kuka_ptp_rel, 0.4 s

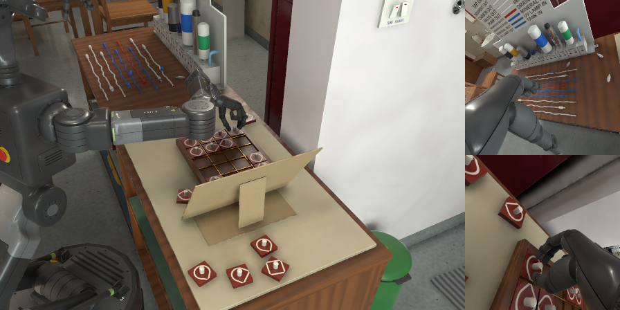R joints 93 47 -93 86 43 -93 77, 592 -385 57, -15 -29 -95, 76 -65 8, 23, tips 15 29 124, 24 66 125, 6 66 125, -10 41 61, -22 40 55. L joints 118 38 -55 98 79 -116 54, 469 186 413, 0 0 -100, -100 0 0, 96, tips 15 12 123, 21 -106 124, 4 -106 125, -13 -107 122, -28 -104 102. Torso joints 204. Base. Camera -522 -1042 926, 68 40 -61, 52 -86 1

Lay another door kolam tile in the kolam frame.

R: PTP_REL {A1 2.29, A2 0.44, A3 2.58, A4 -7.07, A5 6.18, A6 14.89, A7 -12.89}
R: GRIP(22.4)
R: SET_ring({ring_x 0.0, ring_y 0.1, ring_z 4.0})
R: SET_little({little_x -0.4, little_y -0.6, little_z 2.7})
L: PTP_REL {A1 -0.05, A2 -0.01, A3 -0.03, A4 -0.07, A5 -0.05, A6 0.05, A7 -0.06}
